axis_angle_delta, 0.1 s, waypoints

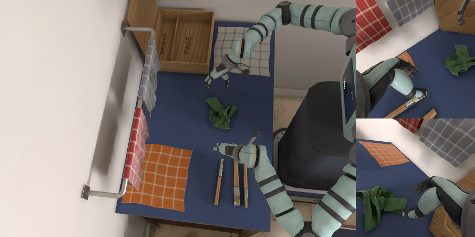R 543 -88 139, -7 25 -97, 97 24 -1, 54, tips 13 6 104, 18 73 105, 3 73 105. L 491 168 123, -2 -32 -95, -100 5 0, 43, tips 13 -11 105, 18 -67 106, 3 -68 105. Base. Camera 519 560 1364, 13 -37 -92, -99 -12 -9

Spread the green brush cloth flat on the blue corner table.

right position: 0.5 0.1 -1.0; rotation: 0.00 -0.07 1.00 6.5; gripper: 4.6; thumb: 0.0 0.2 0.0; index: 0.0 -0.3 0.0; middle: 0.0 -0.2 0.0
left position: -0.6 -3.1 -1.0; rotation: -0.87 0.01 -0.50 0.6; gripper: 4.4; thumb: 0.0 0.0 0.0; index: 0.0 0.0 0.0; middle: 0.0 0.0 0.0
base: 0.0 0.0 0.0
